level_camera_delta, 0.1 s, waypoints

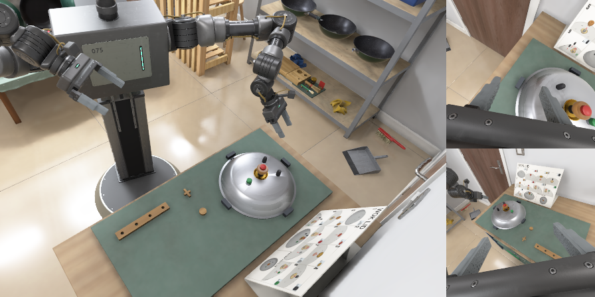R -245 583 639, 82 56 -14, -14 -5 -99, 110. L 338 871 840, 57 76 -32, -48 -1 -88, 69. Base. Camera 1904, 8 77 63, 99 -10 0

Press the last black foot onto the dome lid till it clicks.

R500500499 L512501513501497499500 B500500500
